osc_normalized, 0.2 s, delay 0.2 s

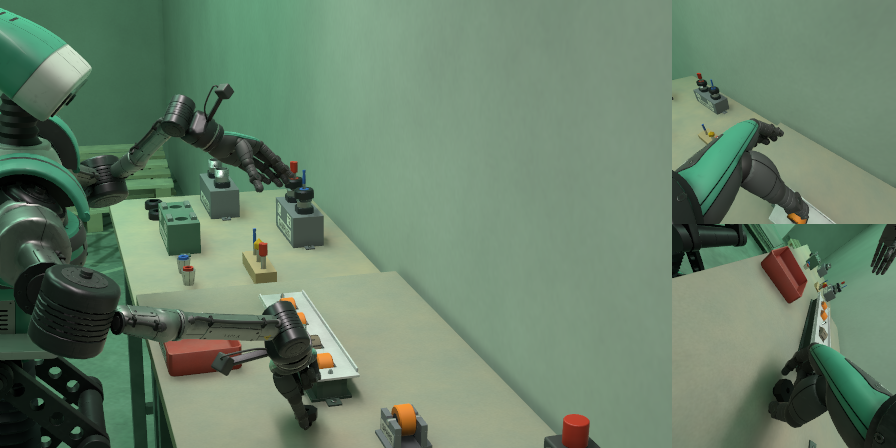R 430 -284 23, 29 0 -96, 2 100 1, 27, tips 15 18 125, 15 77 126, 6 44 68, -10 42 58, -22 40 53. L 492 190 276, 52 -47 -71, -65 -76 4, 96, tips 15 12 123, 21 -106 124, 4 -106 125, -13 -107 122, -28 -104 102. Base. Camera 89 -1733 796, 25 92 -30, 96 -26 1

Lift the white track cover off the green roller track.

[0.001, 0.005, 0.105, 0.000, 0.000, 0.000, 0.40, 0.000, 0.000, 0.000, 0.000, 0.000, 0.000, 0.000, 0.000, 0.000, 0.000, 0.000, 0.000, -0.003, -0.002, 0.008, 0.015, -0.166, -0.116, 0.129, 0.047, -0.164, -1.00, 0.000, 0.000, 0.000, 0.000, 0.000, 0.000, 0.000, 0.000, 0.000, 0.000, 0.000, 0.000, 0.000, 0.000, 0.000, 0.000, 0.000, 0.000]
